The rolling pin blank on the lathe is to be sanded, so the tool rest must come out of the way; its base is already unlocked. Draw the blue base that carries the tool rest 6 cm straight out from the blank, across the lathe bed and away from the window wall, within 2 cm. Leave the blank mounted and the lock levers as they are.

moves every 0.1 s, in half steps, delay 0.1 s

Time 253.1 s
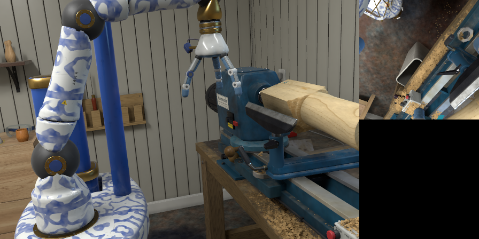C513 R521540484499600500597501523142t500418647i571541647m429541647e446489457

hold
R503508494503498497500
R508520485509496492500
R513534477519492488500
R518546468525488484500
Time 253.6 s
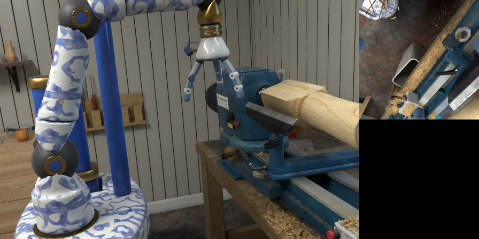C513 R523544482504600507596494526142t500418647i571541647m429541647e443488455

R521550465527488481500
R519550466527488479500
R518550468527486479500
R518550468529486480500
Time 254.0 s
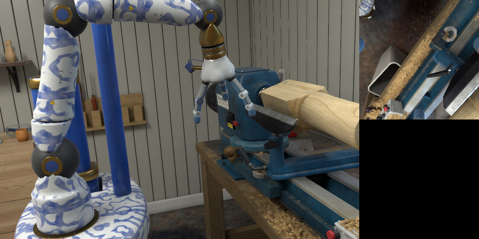C513 R528555476516595527591475532142t500418647i571541647m429541647e438487450

R518548471529486480500
R517546472529488480500
R516544474529488480500
R516544474529488480500
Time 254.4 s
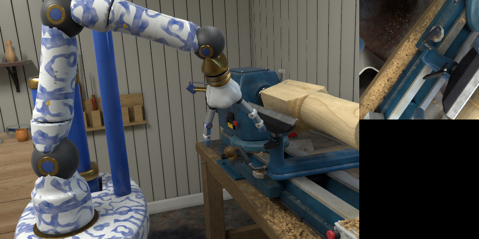C513 R532565471525584549583456533142t500418647i571541647m429541647e439487447

R514544475527486481500
R513542479527486481500
R513540482529486480500
R513540482529488480500
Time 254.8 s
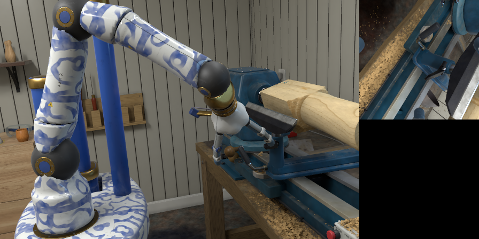C513 R535574467530568567572438530142t500418647i571541647m429541647e449490442

R512538484527488479500e561528471
R511538488527486479500
R509536492527486481500
R511536491527488481500
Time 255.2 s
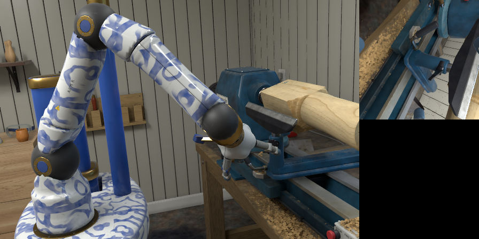C513 R538581465531548582560423522142t500418647i571541647m429541647e462497435

R509536492529488480500
R508534497529486480500
R507534498529486480500
R507532501529488480500
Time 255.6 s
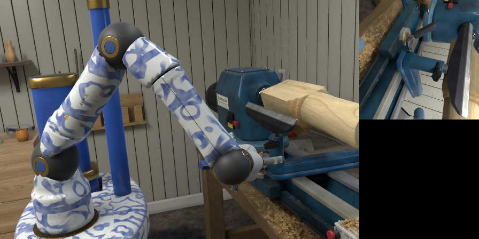C513 R539588464528525593546412510142t500418647i571541647m429541647e475509425

R506532503529488480500
R506530505527488481500
R505528507526488483500
R503524508523490486500
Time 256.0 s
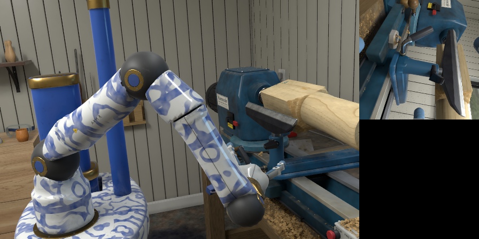C513 R541593465521502598533406495142t500418647i571541647m429541647e485524417

R503520508518492489500e528554490
R502514507514494491500e521540497
R500508506508496494500
hold
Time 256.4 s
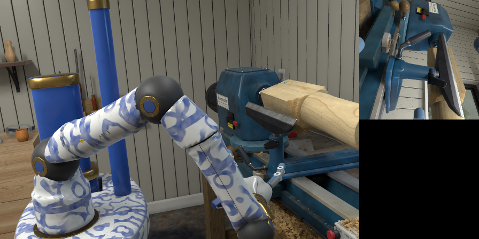C513 R541596466516491598527405487142t500418647i571541647m429541647e489534415

hold
R500498503
R511496521
R524494545
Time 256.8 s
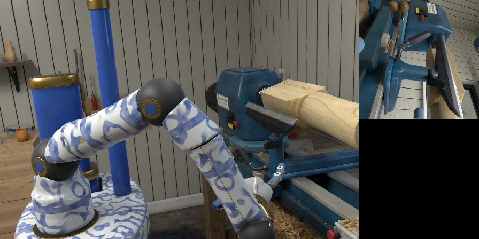C513 R542596468516490598527405486142t500418647i571541647m429541647e490534416

R535492569
R540492581
R543494584
R541498580
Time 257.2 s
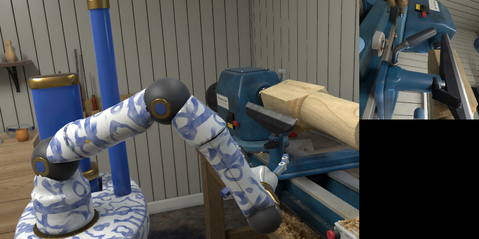C513 R550595484515490598527405486142t500418647i571541647m429541647e493535423

R533500568e518512537
R524502554e515510535
R516500539
R513500525
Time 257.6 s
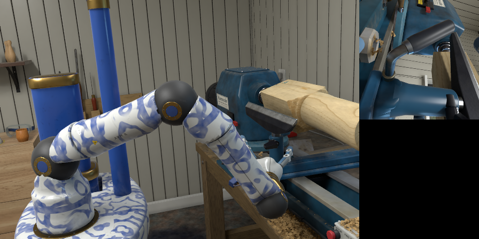C513 R556595496515490598527405487142t500418647i571541647m429541647e496537430

R506500511
hold
hold
hold
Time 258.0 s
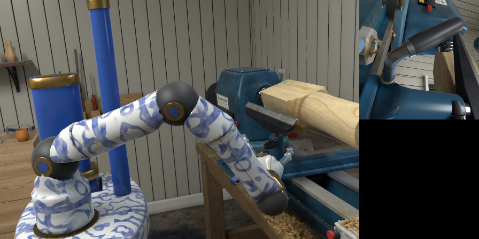C513 R557595498516490598527405487142t500418647i571541647m429541647e497538431

hold
Rm503498500
Rm515491505
Rm515491505
Rm515491504
Rm510495501
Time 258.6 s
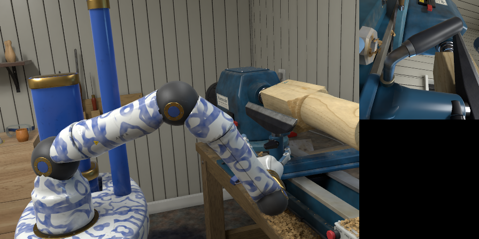C513 R557595498516490598527405487137t500418647i571541647m443533651e497538431

Rm508496501
Rm509495500
Rm511494501
Rm512494501
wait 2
R490500499
R483500498
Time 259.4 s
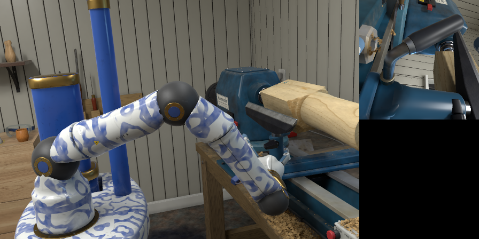C513 R557595498516491598527405487132t500418647i571541647m449529651e497538431

R474500496
R466500493m512494501
R460500491
R456500490
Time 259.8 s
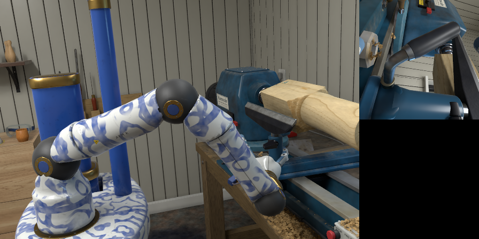C513 R554595497515491598527405487138t500418647i571541647m441532649e495535430

R456500490
R457498491
R461498492
R467500492
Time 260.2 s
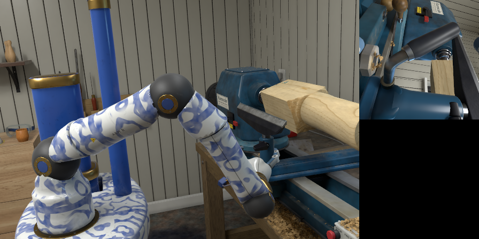C513 R546595495515491598527405487138t500418647i571541647m441532649e493532428

R476500494
R481500497
hold
hold
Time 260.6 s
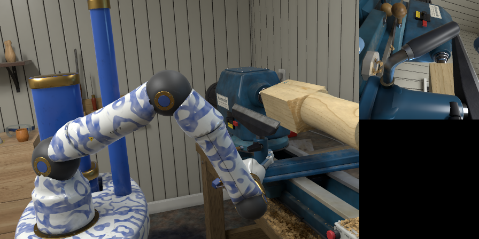C513 R543595495515491598527405487137t500418647i571541647m442532649e493531427

hold
R490500496m485511496
R487500491m482513495
R482498478m482513494
R481496464m490508495e491490489
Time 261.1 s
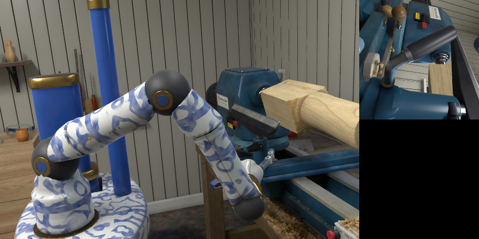C513 R541595493515491598527405487142t500418647i571541647m426543645e492530426

R473496443m501500500
R462496423m505496502
R455498406m506496503
R452500401
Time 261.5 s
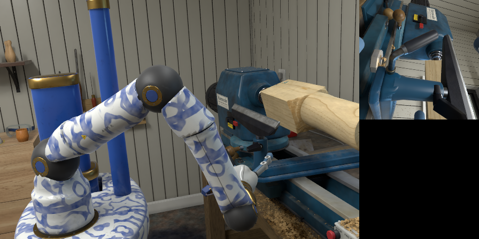C513 R534594477516491598527405486142t500418647i571541647m427542646e488528419

R454502405m502499501e479498460
R458502414
R468502437
R478502456
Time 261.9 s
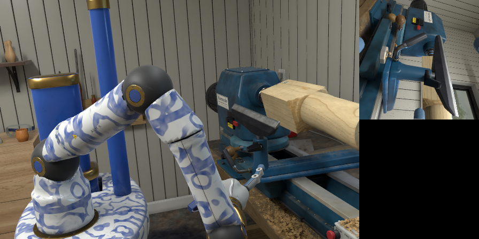C513 R525595460516491598527405486142t500418647i571541647m429541647e483527411

R490502478
hold
R500500500
hold
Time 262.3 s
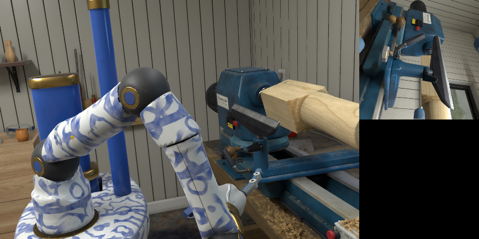C513 R524595457516490598527405486142t500418647i571541647m429541647e483528410

hold
hold
hold
hold
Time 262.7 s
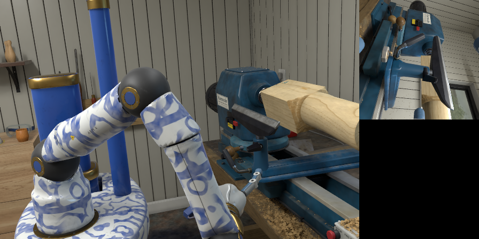C513 R524595457516490598527405486142t500418647i571541647m429541647e483528409

hold
hold
hold
hold
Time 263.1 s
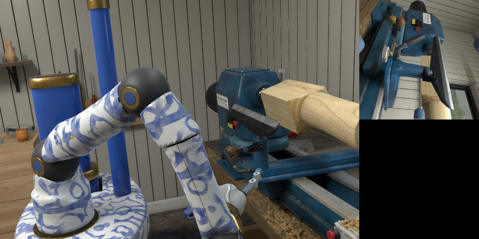C513 R524595457516490598527405486142t500418647i571541647m429541647e483528409

done
